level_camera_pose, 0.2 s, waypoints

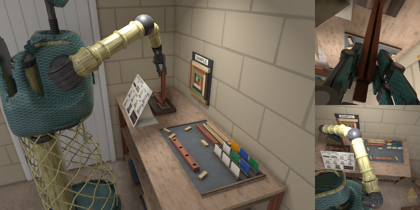R 28 547 1651, 19 81 -55, 95 0 32, 27. Base. Camera 1670, -1 44 90, 100 2 0
R507637663519581445595500532027 B500500500

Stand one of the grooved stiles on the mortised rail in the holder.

R508638663519581445595500532000
